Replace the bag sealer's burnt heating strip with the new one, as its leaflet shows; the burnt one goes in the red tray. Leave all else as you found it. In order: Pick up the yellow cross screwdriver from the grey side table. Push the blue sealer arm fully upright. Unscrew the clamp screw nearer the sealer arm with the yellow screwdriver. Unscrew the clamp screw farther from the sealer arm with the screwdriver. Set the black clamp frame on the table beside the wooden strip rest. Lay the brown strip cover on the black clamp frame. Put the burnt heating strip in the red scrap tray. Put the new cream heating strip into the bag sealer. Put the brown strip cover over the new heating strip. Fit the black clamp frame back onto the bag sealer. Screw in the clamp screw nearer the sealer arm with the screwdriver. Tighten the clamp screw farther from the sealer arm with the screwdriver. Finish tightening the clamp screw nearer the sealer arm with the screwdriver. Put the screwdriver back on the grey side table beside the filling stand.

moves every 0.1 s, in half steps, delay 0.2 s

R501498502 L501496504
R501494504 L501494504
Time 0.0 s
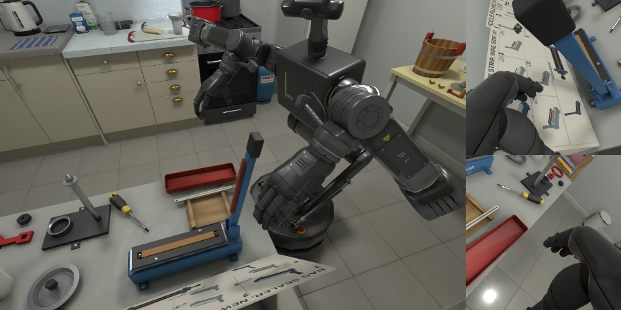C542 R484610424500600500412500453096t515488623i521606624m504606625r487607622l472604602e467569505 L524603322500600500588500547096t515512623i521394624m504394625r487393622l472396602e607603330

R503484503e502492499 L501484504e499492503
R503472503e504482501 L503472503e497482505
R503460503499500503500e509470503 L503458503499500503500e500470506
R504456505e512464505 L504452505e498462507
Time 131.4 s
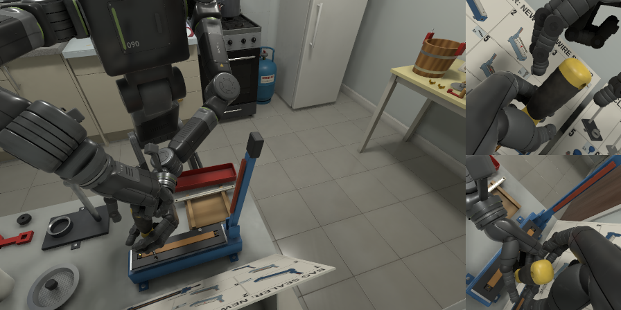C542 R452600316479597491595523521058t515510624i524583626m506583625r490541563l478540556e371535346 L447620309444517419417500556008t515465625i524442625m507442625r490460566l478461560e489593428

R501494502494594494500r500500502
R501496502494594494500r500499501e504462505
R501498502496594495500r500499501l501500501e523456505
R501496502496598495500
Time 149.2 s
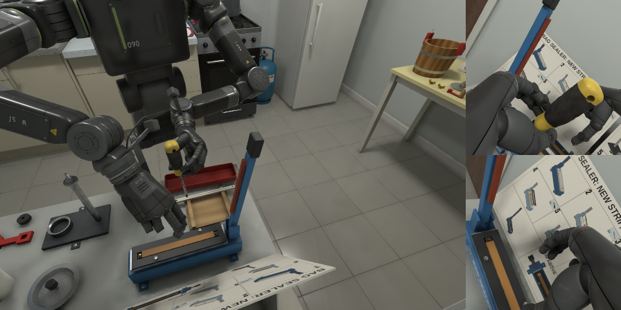C542 R462620322498600503573504432073t515502625i524590625m506590626r490540566l479539559e370551347 L467608358467521408406500534021t515471624i524436625m506434625r490457556l478458551e519600461

R504558505496566499500 L614502590498480501500
R501540504496534499500 L628498579497482499500
R499524503498512501500 L631500570497482499500
R497510503 L631496563500482500500e555436588
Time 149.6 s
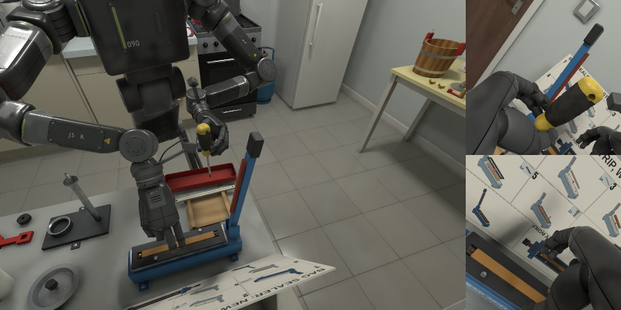C542 R463633323501600500532500405073t515502624i524590625m506590626r490540566l479539559e378564350 L487609376479521404402499522021t516471624i524436625m506435624r490457556l478458551e530595481

L627498558500482500500e547432577
L624496555500484500500e539432571
L600498546500486500500e527444559
L570498535500490500500
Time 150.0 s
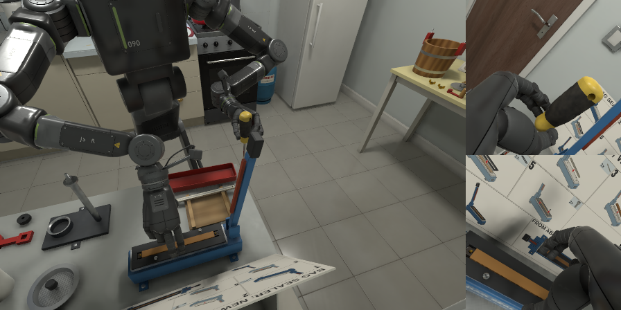C542 R463636323500600500530500405073t515502625i524590625m506590626r490540566l479539559e379565350 L514608388490520403400500510021t516471624i524436625m506435624r490457556l478458551e540582498

L540496519
R498500501 L515498508t500483495m500508498
hold
L496498499500498500500
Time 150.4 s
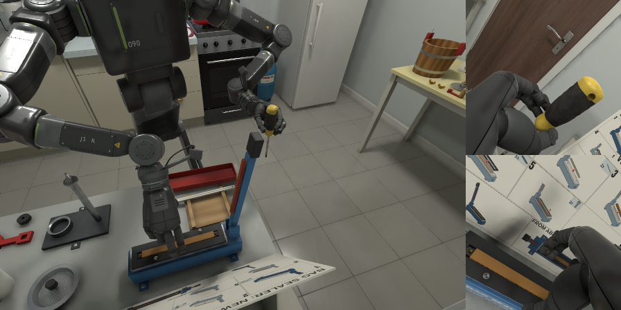C542 R463636323500600500530500405073t515502625i524590625m506590626r490540566l479539559e379565350 L527608394495520402400500505021t516471624i524436625m506435624r490457556l478458551e542576504

hold
L496498501
hold
hold
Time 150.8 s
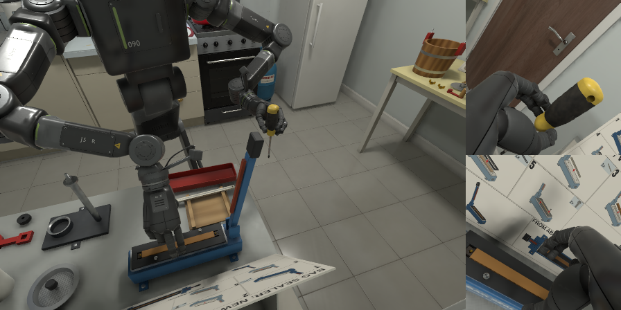C542 R463636323500600500530500405073t515502624i524590625m506590626r490540566l479539559e379565350 L527609394496520402400499504021t514471624i524436625m506435625r490457556l478458551e542576503

R496496499 L496498501
L494498500
R496498499
hold
hold
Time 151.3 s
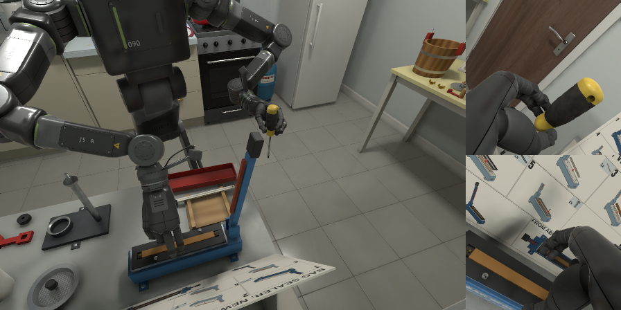C542 R463636323500600500530500405073t515502625i524590625m506590626r490540566l479539559e379565350 L527609394496520402400499504021t514471624i524436625m506435625r490457556l478458551e542577503

hold
R498516501
R499536503t501505500i500498500m500498499r500500499
R499550503t500502500m500498500r499500500
R499548503t500503500m500498500r499500500
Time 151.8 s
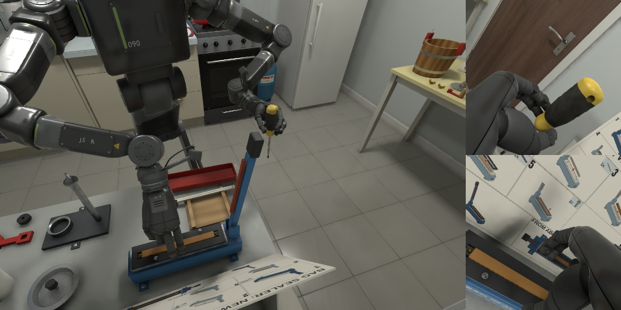C542 R463638323500600500530500405073t515503625i524590625m506590626r490540566l479539559e379567350 L527609394496520402400499504021t514471624i524436625m506435625r490457556l478458551e542577503

R498538501t500508500i500495500m500495500r500500498l500500498
R496526501t500500499i500499500m501500500r501500500l501500500e508508504
R498512501t500498500i500501500m500501500l500500501
hold
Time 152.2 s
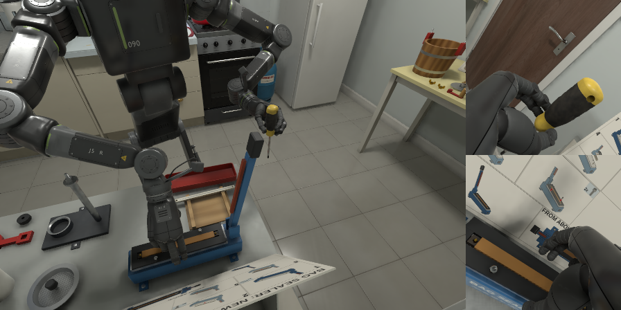C542 R463647323500600500530500405062t515509625i524586625m506586625r490540565l478539558e381571352 L527609394496521402400499504021t514471624i524436625m506435625r490457556l478458551e542577503

R499498503i500501500
hold
hold
Rt500505500i500495500m500495500
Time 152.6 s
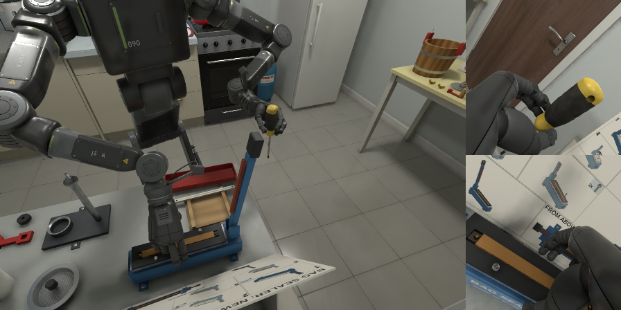C542 R463648323500600500530500405068t515505624i524588625m506588625r491540566l478539560e381571352 L527609394496520402400499504021t514471624i524436625m506435625r490457556l478458551e542577503

hold
Ri500495500m500495500
Rt500504500i500495500m500495500
Rt500504500i500495500m500495500
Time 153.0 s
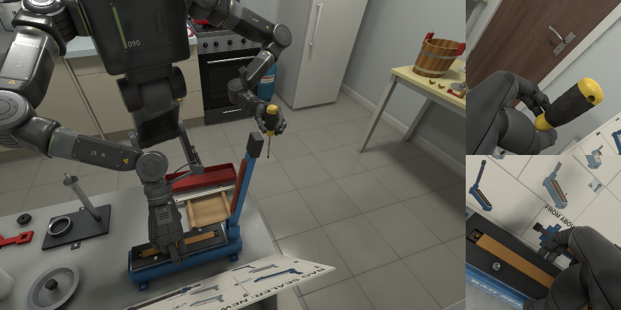C542 R463648323500600500530500405058t515510625i524583625m506583625r491540566l478539560e381571352 L527609394496520402400499504021t514471624i524436625m506435625r490457556l478458551e542577503

Rt500504500i500495500m500495500
Ri500498500m500498500
Rt501513499i499495500m500495499r499500498l501500498
Rt501522497i499491499m500491498r500500497
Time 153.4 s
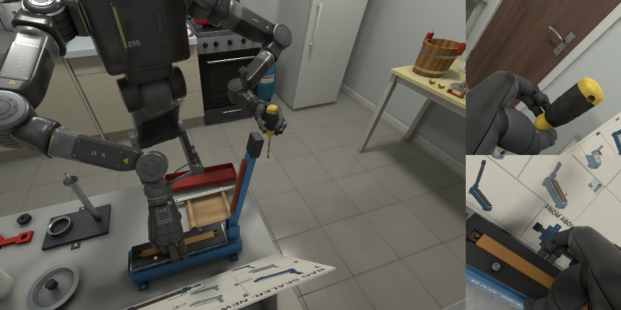C542 R463648323500600500530500405055t515510625i524580626m506580626r491540566l478539560e381571352 L527609394496520402400499504021t514471624i524436625m506435625r490457556l478458551e542577503

Rt502524496i499489498m500490497l501500497
R498496501t501525496i499487498m500487497r500500497l501500497
R498494501r500500497
R498490501l500500498
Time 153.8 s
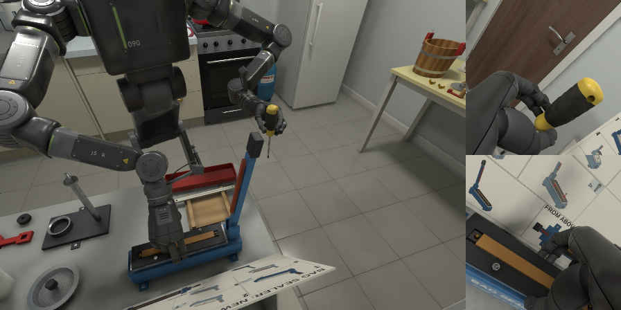C542 R463648323500600500530500405052t515512624i524580625m506580625r490540563l479539557e381571352 L527609394496520402400499504021t514471624i524436625m506435625r490457556l478458551e542577503

R498488501r500500497l500500498
R498488501
R498490501r500501497l500501498 Lt502483495i499508498m500509496
hold
